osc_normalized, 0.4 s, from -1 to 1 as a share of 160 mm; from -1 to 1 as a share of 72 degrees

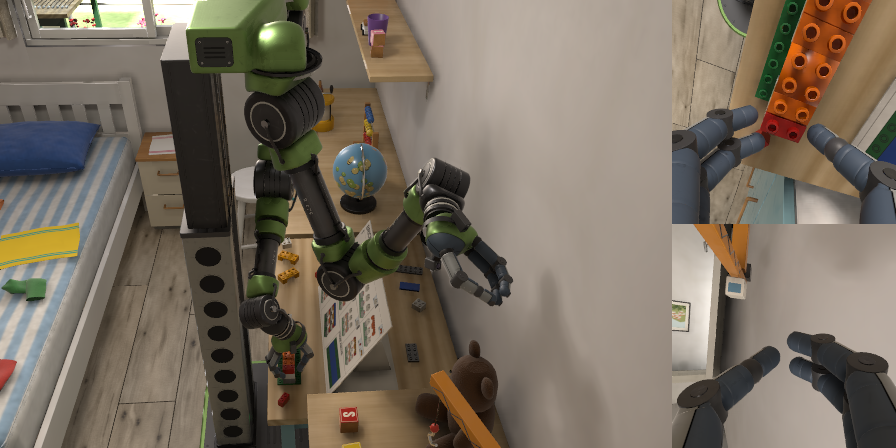R 384 -636 678, 41 -86 -30, 85 48 -20, 6, tips 0 -12 146, 12 11 147, -12 11 147. L 71 -259 65, -1 -3 -100, 97 24 -2, 36, tips 0 28 145, 12 -29 147, -12 -22 145. Base. Camera 73 -1266 1305, 9 79 -61, 100 -9 2

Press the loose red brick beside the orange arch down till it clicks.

[0.000, 0.000, 0.000, 0.000, 0.000, 0.000, 0.91, 0.000, 0.000, 0.000, 0.000, 0.000, 0.000, 0.000, 0.000, 0.000, 0.003, -0.001, 0.040, 0.002, -0.003, -0.004, 0.43, 0.000, -0.015, 0.000, 0.000, 0.018, 0.000, 0.000, 0.007, 0.004, 0.000, 0.000, 0.000]
